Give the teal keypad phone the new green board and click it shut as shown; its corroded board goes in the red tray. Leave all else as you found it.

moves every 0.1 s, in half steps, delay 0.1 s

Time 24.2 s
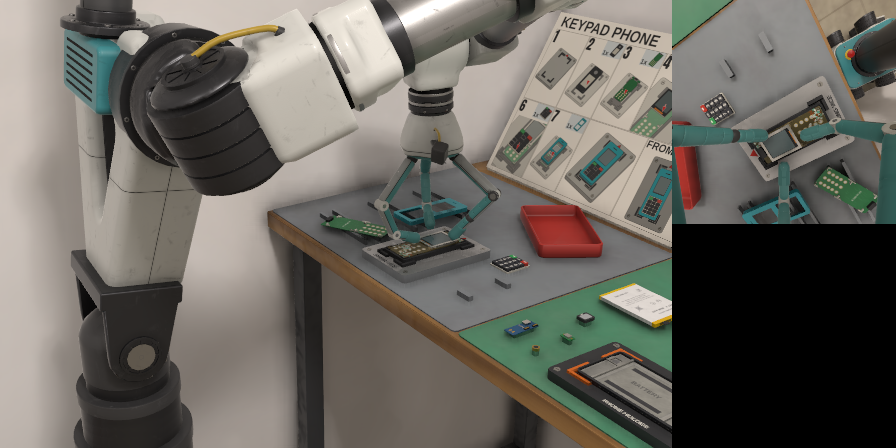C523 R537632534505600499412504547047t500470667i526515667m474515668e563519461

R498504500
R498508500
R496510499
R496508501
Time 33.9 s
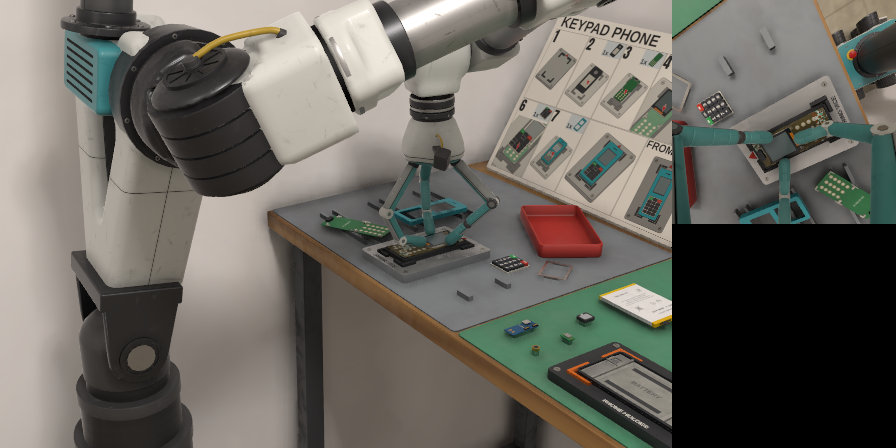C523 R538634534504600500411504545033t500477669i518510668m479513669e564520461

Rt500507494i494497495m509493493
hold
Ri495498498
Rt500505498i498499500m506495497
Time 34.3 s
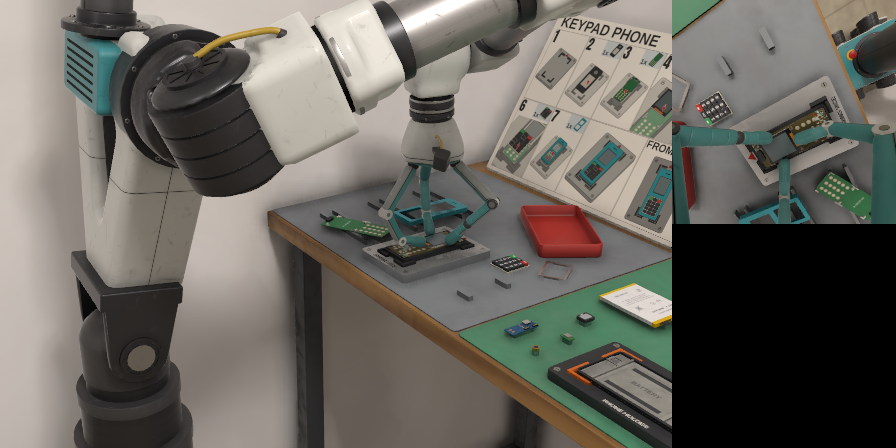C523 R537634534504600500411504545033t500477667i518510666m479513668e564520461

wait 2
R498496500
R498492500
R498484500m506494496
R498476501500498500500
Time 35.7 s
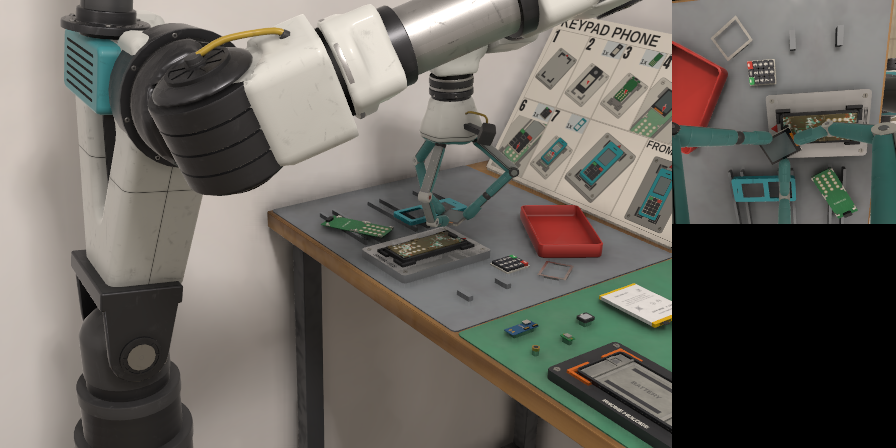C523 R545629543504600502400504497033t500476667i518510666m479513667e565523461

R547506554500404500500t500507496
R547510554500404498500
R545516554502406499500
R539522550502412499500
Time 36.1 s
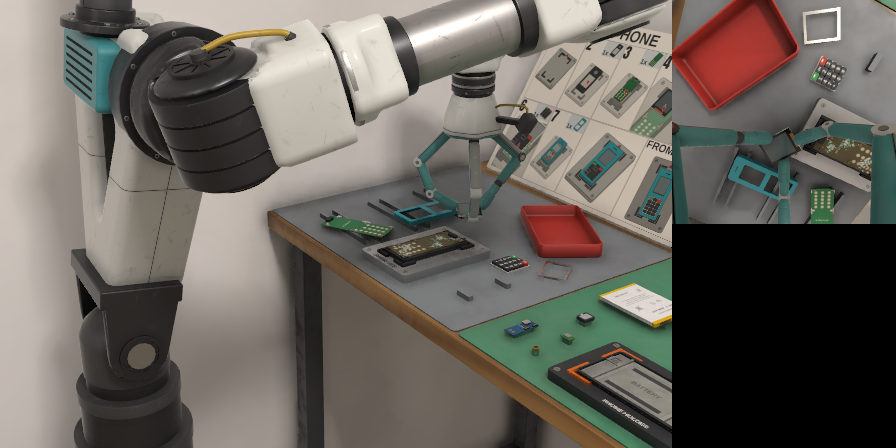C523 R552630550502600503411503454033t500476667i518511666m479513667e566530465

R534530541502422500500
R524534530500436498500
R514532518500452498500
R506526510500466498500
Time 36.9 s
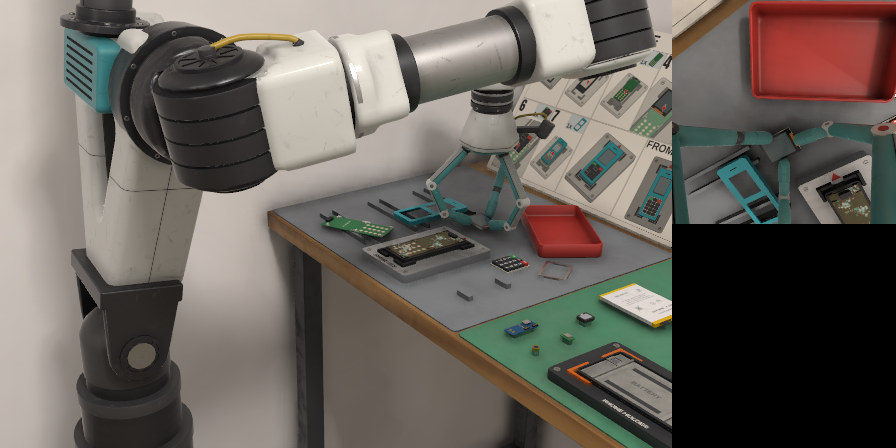C523 R559638559500600504452504412033t500476667i518511667m479513667e567540470

hold
R498500501499498498500
R498502501495496495500t500506497i499499499m507492495
R498504501
R498504501t500507497
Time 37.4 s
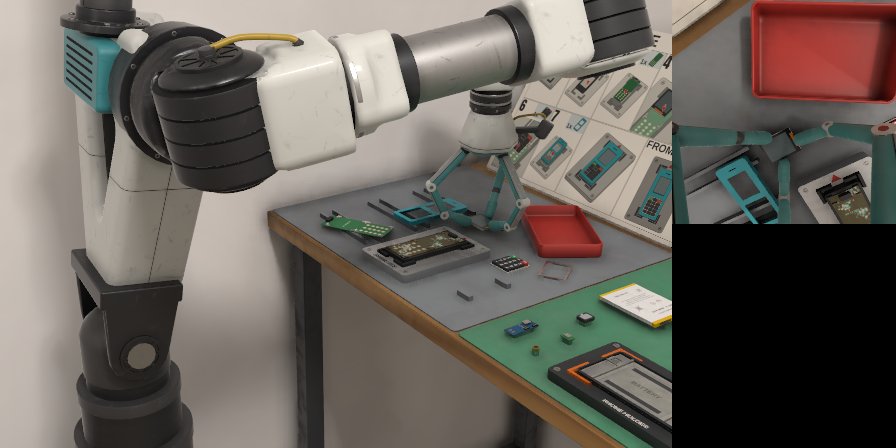C523 R559638558501600504453504412033t500476667i518511667m479513667e566540471

R498504500
R498504500
hold
Ri498499499
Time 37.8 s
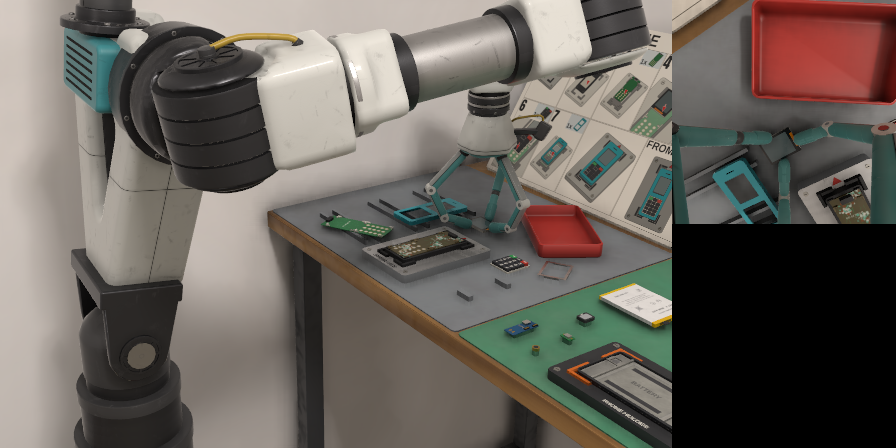C523 R559639558502600502454503411033t500476667i518511666m479513667e566540472

Rm507491495
hold
Ri498498499
hold
Rt500506498m506493497
Rt500502499i499500500m502498499
R496496501t500499500i500501500m499500500
Ri501501500m499501500
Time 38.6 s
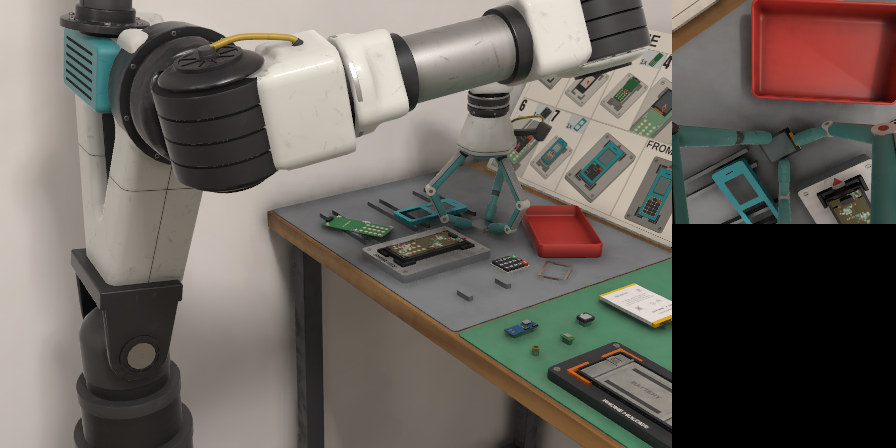C523 R559639558502600502454503411033t500476667i518510666m479512667e566541472

Rt500497500i502501500m498501500
Ri505503500m498501500
R498498500i505502501
Rt500499501i504502501
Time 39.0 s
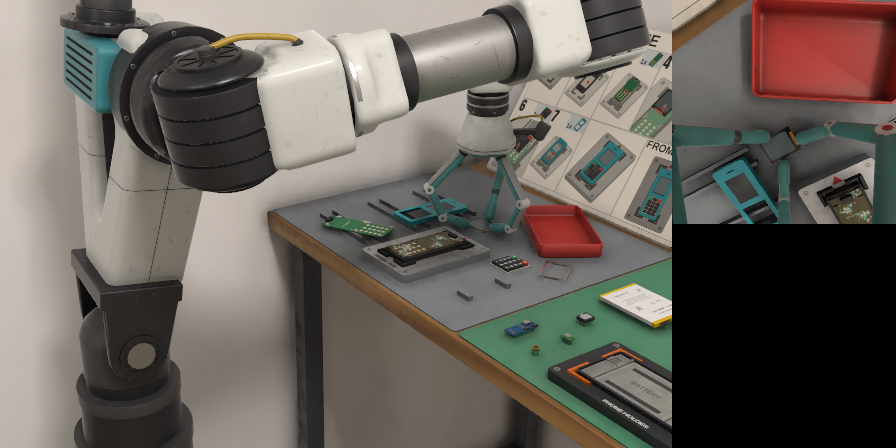C523 R559639558502600502454503411040t500473667i521513666m477513667e566540472

hold
hold
R498494501t500498500i502501500m498501500
R498486500500502500500
R495474497498514500500
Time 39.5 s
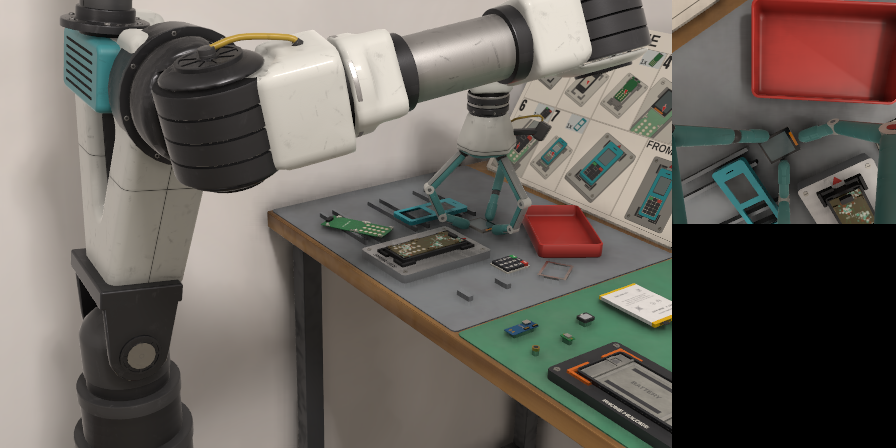C523 R559639558502600502454503411043t500471668i524514667m476514667e566540472

R488462491498528500500e497472497
R474456479498548500500e496460491
R461458466498564500500
R449466453496580499500
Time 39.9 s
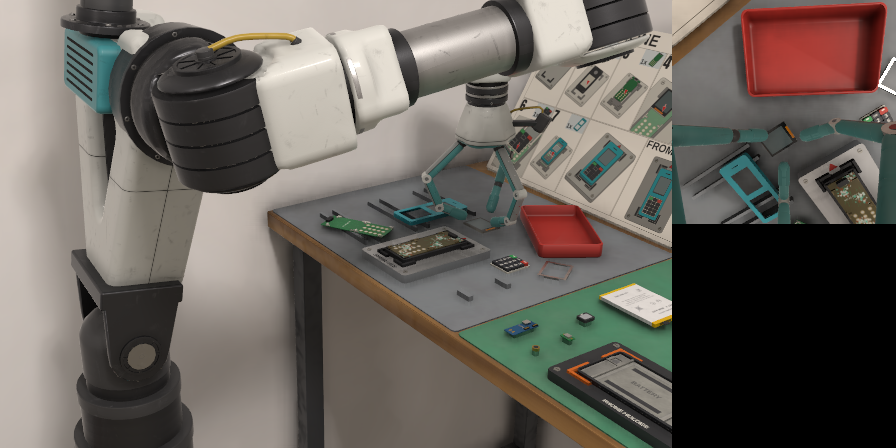C523 R558634557503600501443503418046t500470668i526515667m475515667e566536471

R442474443496588501500
R438482440496594501500
R436488440496596501500
R437492438495598503500
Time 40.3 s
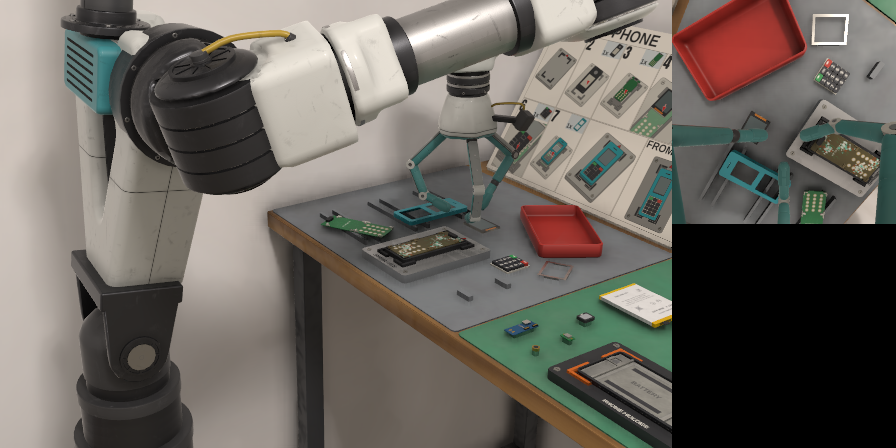C523 R550630549503600499413502450046t500470668i526515667m475515667e565529467

R437494438497598503500e499464471
R437496438497596503500
R438498440497590503500
R443504445497580503500
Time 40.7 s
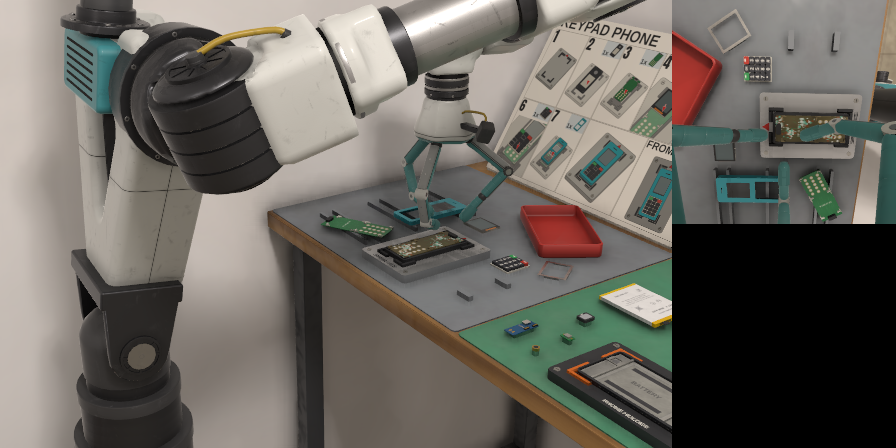C523 R540629539500600497400500501046t500470668i526515667m475515667e564523463

R451508454497568503500
R463512465497550503500
R474512478500534502500
R486510489500520502500
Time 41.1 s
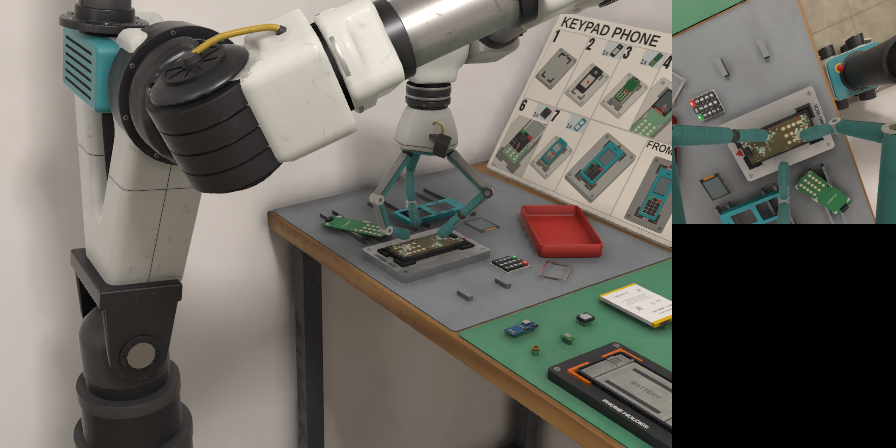C523 R532630532498600496407499537046t500470668i526515667m475515667e564520460

hold
R496502499
hold
hold
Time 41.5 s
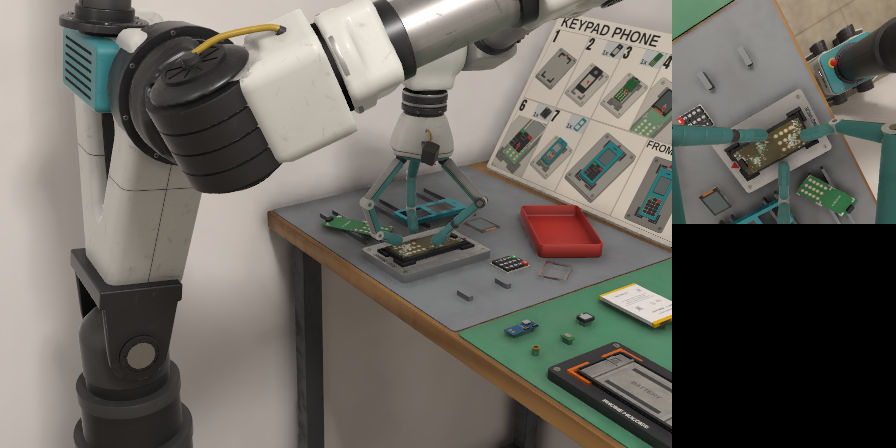C523 R530632530496600496412498547046t500470668i526515667m475515667e564520459

R498502501
R498504501
R498508500
R498510500
R496508499
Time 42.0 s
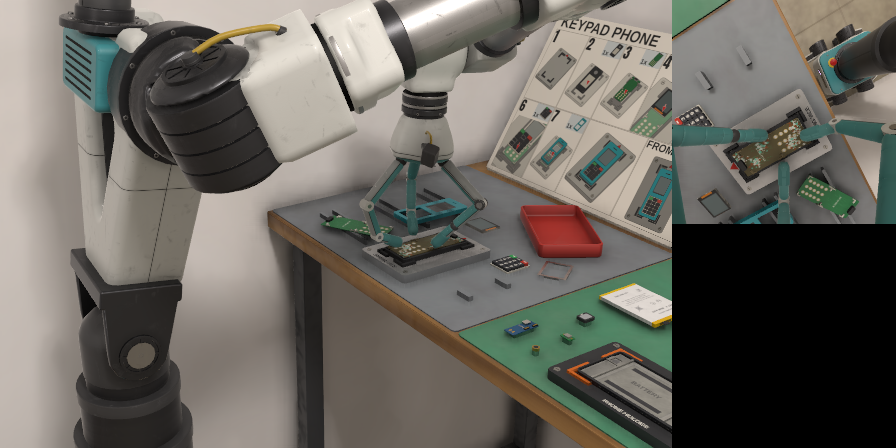C523 R530633530496600496412498547046t500470668i526515667m475515667e564521459

R496506501
hold
hold
hold
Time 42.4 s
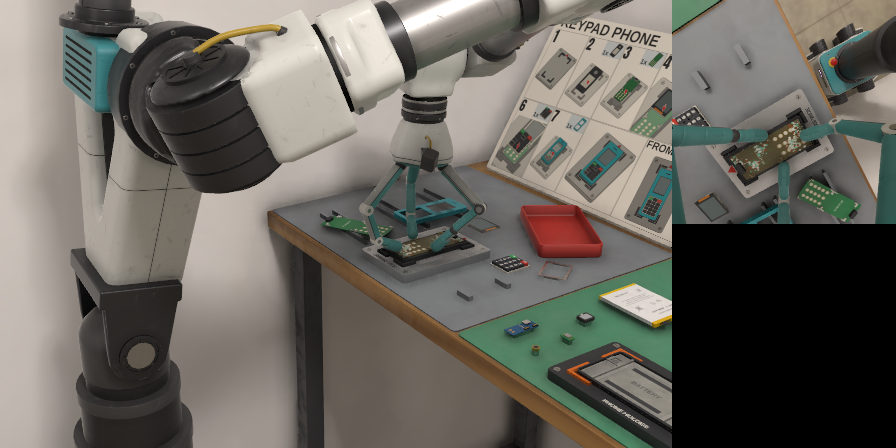C523 R530634530496600496412498547046t500470668i526515667m475515667e565521460

hold
Rt500505500i496498500m504498500
hold
R498498500t500505500i496498500m504498500
Rt500499500i496498500m499500500
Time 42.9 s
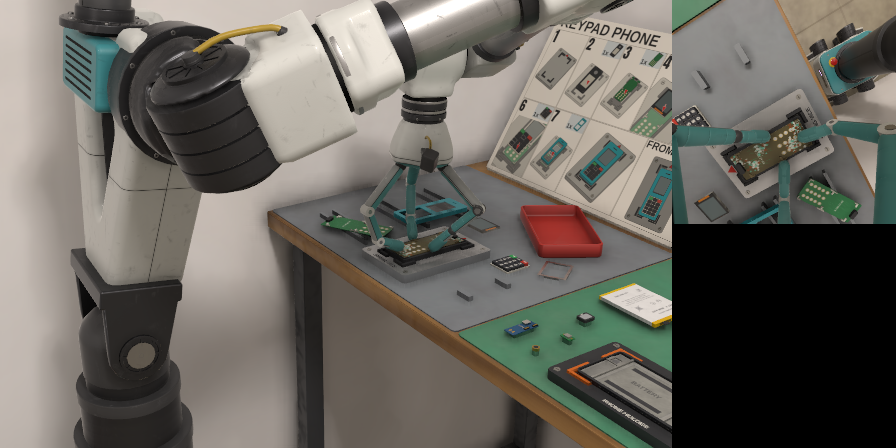C523 R530634530496600496412498547040t500473668i523513667m477514667e565521460

Ri496497500
Rt500503498i498499499m503497498
Rt500506498i498498498m506496498
Ri499500498m505497498
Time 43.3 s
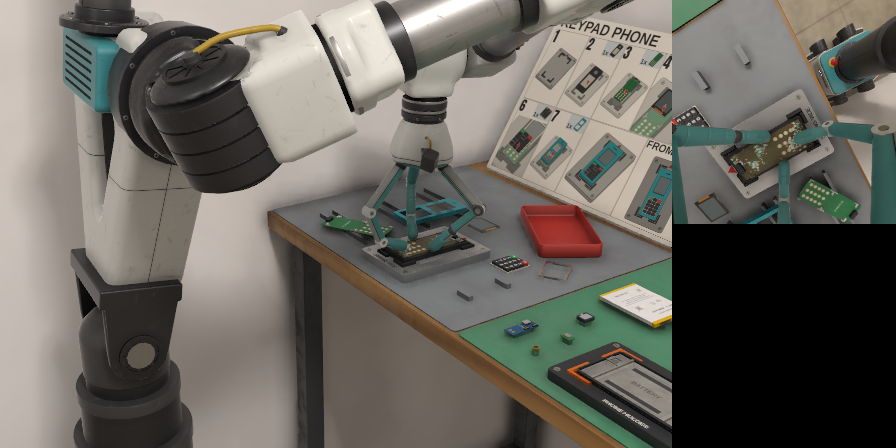C523 R530634530496600496412498547036t500475667i518510666m476514667e565521460

Rt500503499i501500500m504497499
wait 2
R498498501
R500496502
R500494502
R500492502
R498486501
R498482501t500503499i499500500m504496498
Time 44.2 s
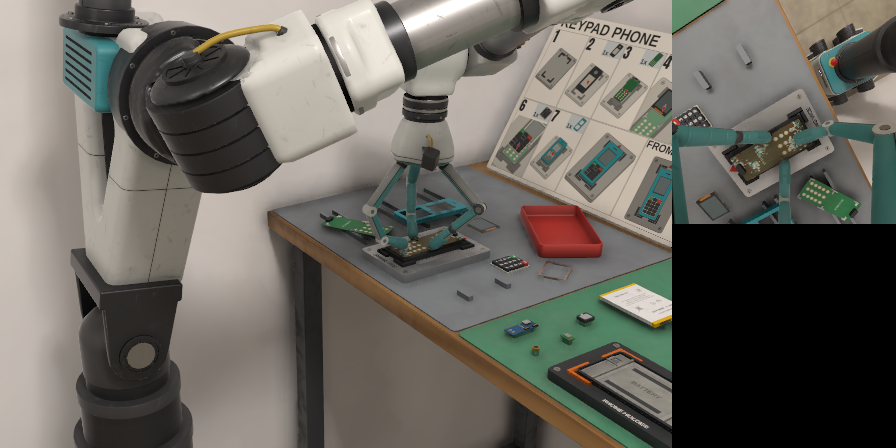C523 R530634530496600496412498547037t500475667i519510666m477515668e565521459

R498480501
R500480500500498498500
R511478505500494498500m504495498
R527476508500486498500t500504499
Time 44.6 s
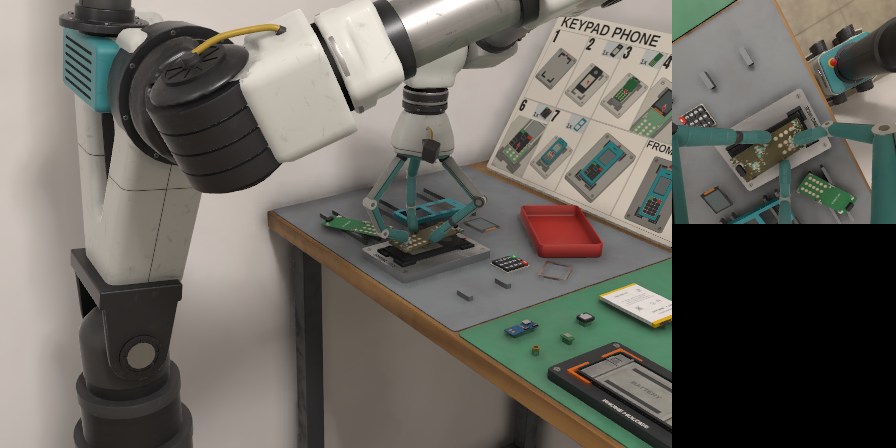C523 R531631530496600496412498547036t500475667i518510666m477515668e564520459

R550476516501478496500
R567480520501470496500
R580486525501464494500t500504498
R590490527501458494500i499499500
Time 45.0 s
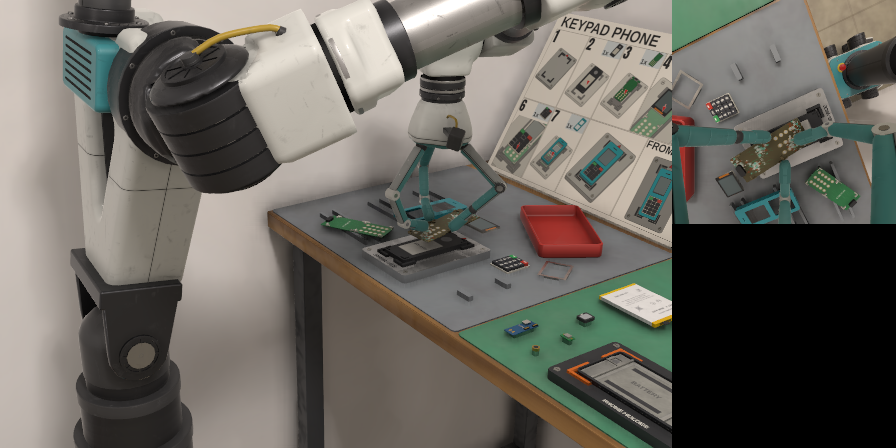C523 R539627532498600496407500536036t500474668i518510666m477515668e565520457

R594494528501456494500
R594496528503454495500t500505498i499499499m504494497e512524495
R592498528503454495500m505494497e509522498
R592496528504454493500i499500499
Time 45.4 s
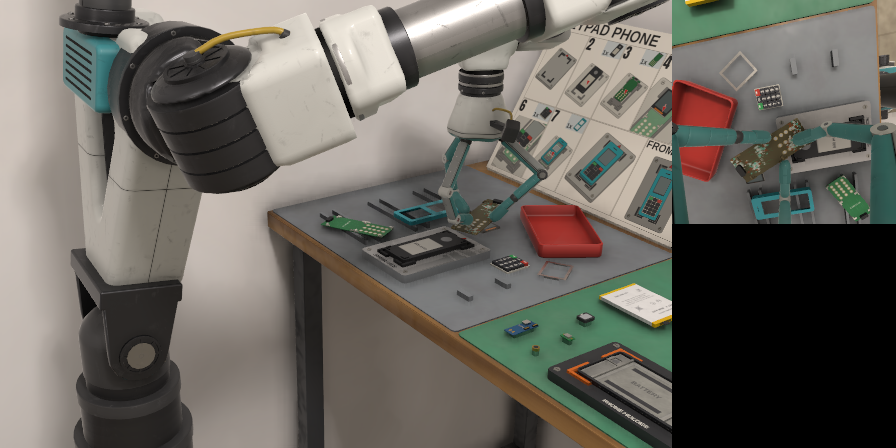C523 R552627536501600497401501516035t500475667i517509666m477515668e566524456

R594498526504454493500m505493497
R594498526505454495500i499500500
R594500526505456495500
R591504525505458495500
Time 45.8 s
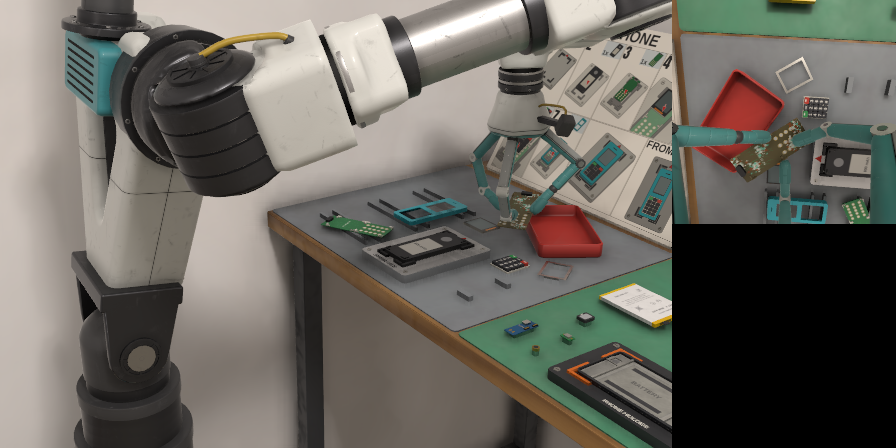C523 R567627540504600500401504491035t500474667i516509665m477515668e568527455

R580506525505464495500
R567510520503470497500
R550512516503478497500
R531514509502484499500
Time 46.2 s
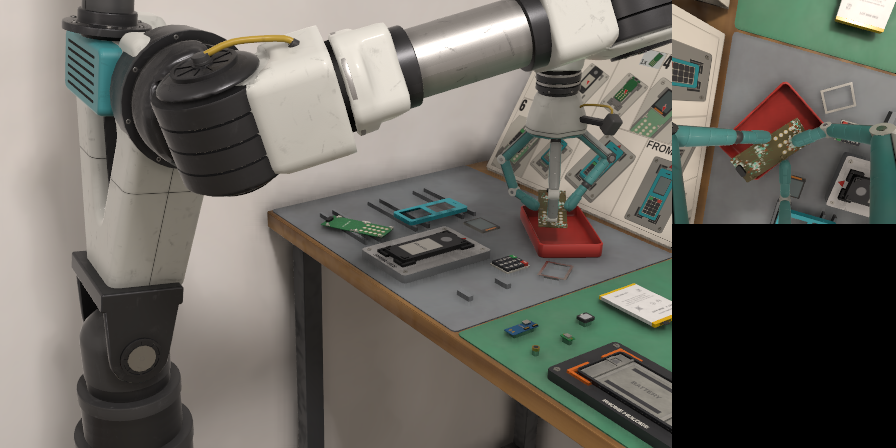C523 R582628545505600503405506469034t500474667i516509665m477515668e569532456

R515510506
hold
R500502502500498498500
hold
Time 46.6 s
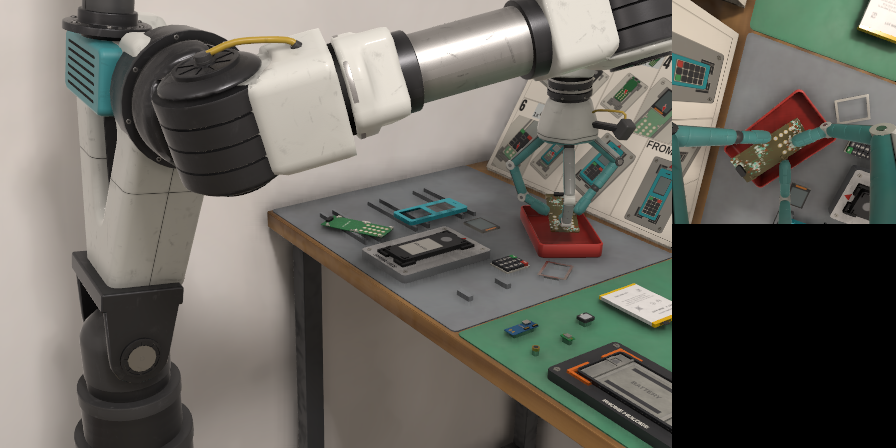C523 R585630545505600504407506464034t500474667i516509665m477515668e569535457

R498498501
hold
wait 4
R498502500
R498506500
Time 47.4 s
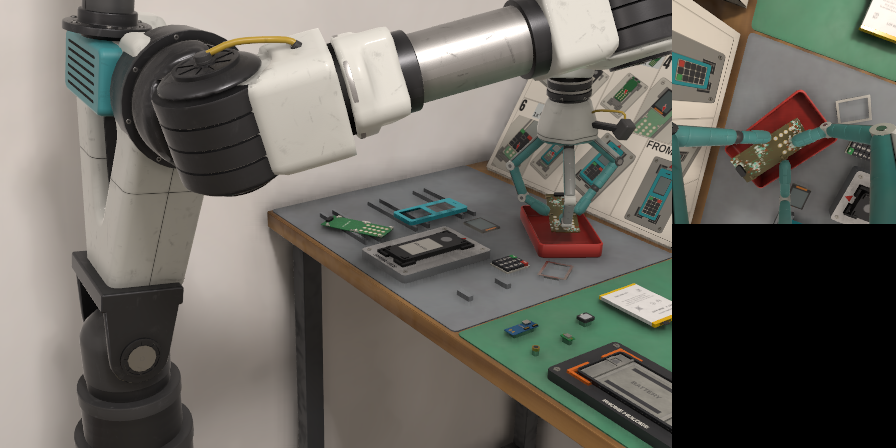C523 R586630546506600505407507463034t500474667i516509665m477515668e569535457

R498514500
R498518501
R498520501
R496520501t500506497m504492497
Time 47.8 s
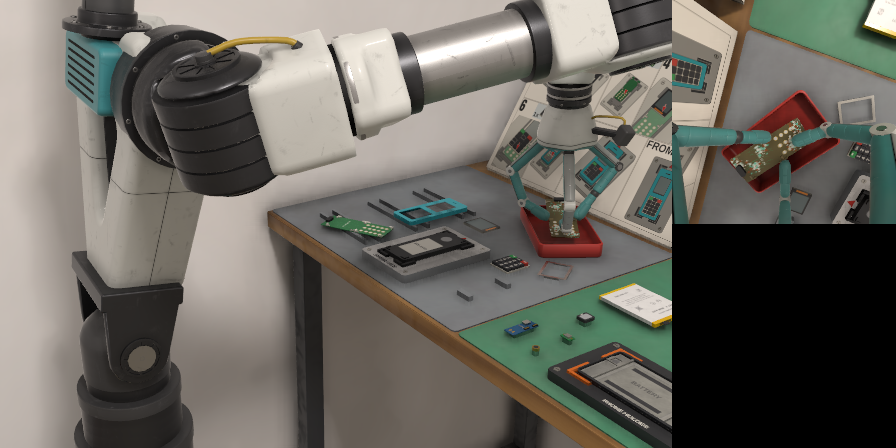C523 R586633546506600505407507463034t500474667i516509665m477515668e570536457

R496516499
R496510499
R498506500
hold
